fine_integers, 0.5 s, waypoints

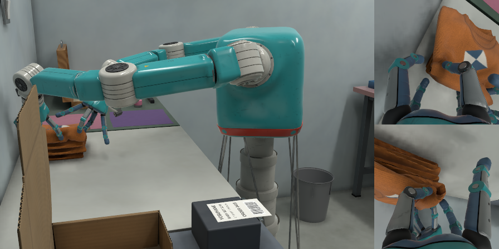R 553 190 96, 40 42 -81, -18 91 38, 23, tips 0 -20 122, 89 0 114, 0 17 122, -90 0 114. L 677 246 95, 25 -40 -88, 11 -89 44, 41, tips 0 23 123, 40 0 123, 0 -31 123, -75 0 122. Base. Camera -21 1344 484, 19 -94 -28, -98 -20 0
55301,18997,9563,-1288,26294,5828,2343,0,-1954,12237,8933,0,11436,0,1729,12208,-9001,0,11386,67730,24583,9511,26780,2307,3105,4130,0,2334,12308,3969,0,12297,0,-3136,12313,-7541,0,12178,0,0,0

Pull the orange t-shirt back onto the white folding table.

54942,19721,9679,-1115,26270,6335,4042,0,-2681,12272,9762,0,10801,0,2693,12266,-9733,0,10726,67401,25078,9598,26780,2307,3102,4129,0,2353,12313,4042,0,12336,0,-3146,12332,-7541,0,12175,-3,0,4
